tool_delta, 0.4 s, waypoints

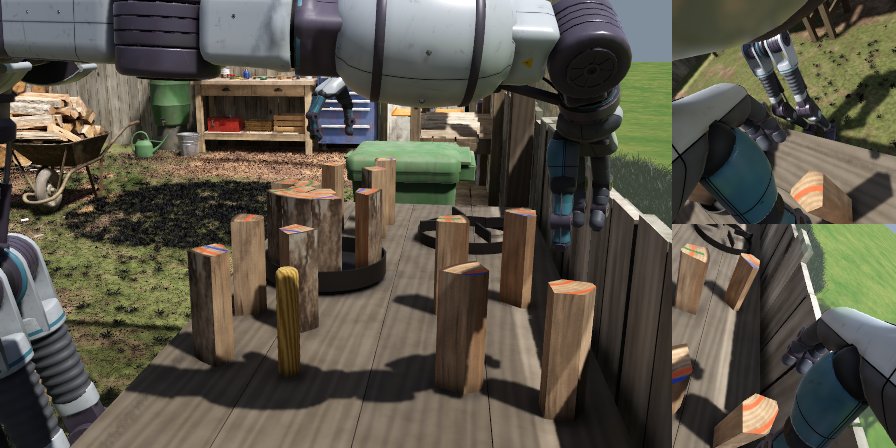R 301 229 850, 0 100 0, 54 0 84, 95, tips 21 0 154, 30 115 155, 5 116 155. L -11 227 1788, 1 100 0, 77 0 63, 91, tips 22 -2 153, 30 -113 154, 6 -114 154. Base. Camera 1344, 0 26 97, 100 1 0

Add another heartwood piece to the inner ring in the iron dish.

R500501542500500497488t500506500i500493500m500491500 L500500500500500500501t500500500m500500500 B500500500
